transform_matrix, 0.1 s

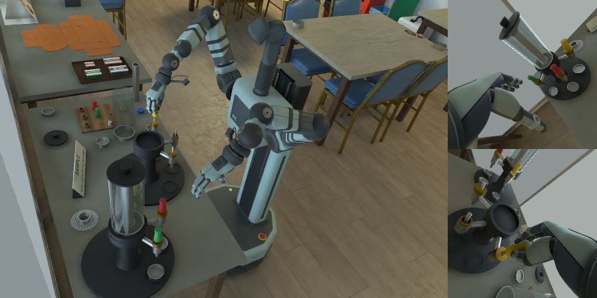R 460 -133 1027, 0 0 -100, 87 50 0, 12, tips 12 27 104, 19 51 105, 5 53 105, -8 36 47. L 502 401 1140, 0 -1 -100, -100 -6 0, 81, tips 13 10 103, 18 -89 104, 3 -89 105, -11 -90 102. Base. Camera 918 996 1939, -45 -60 -66, -87 47 16
right matrix: -0.500 0.866 0.001 0.460 0.866 0.500 0.000 -0.133 0.000 0.001 -1.000 1.027; gripper: 0.012; thumb: 0.012 0.027 0.104; index: 0.019 0.051 0.105; middle: 0.005 0.053 0.105; ring: -0.008 0.036 0.047
left matrix: 0.056 -0.998 -0.002 0.502 -0.998 -0.056 -0.006 0.401 0.006 0.002 -1.000 1.140; gripper: 0.081; thumb: 0.013 0.010 0.103; index: 0.018 -0.089 0.104; middle: 0.003 -0.089 0.105; ring: -0.011 -0.090 0.102
base: 0.000 0.000 0.000

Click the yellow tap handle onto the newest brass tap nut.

right matrix: -0.502 0.865 0.001 0.461 0.865 0.502 0.004 -0.133 0.003 0.003 -1.000 1.024; gripper: 0.000; thumb: 0.013 0.037 0.101; index: 0.019 0.046 0.103; middle: 0.005 0.047 0.102
left matrix: 0.056 -0.998 -0.001 0.502 -0.998 -0.056 -0.006 0.400 0.005 0.002 -1.000 1.140
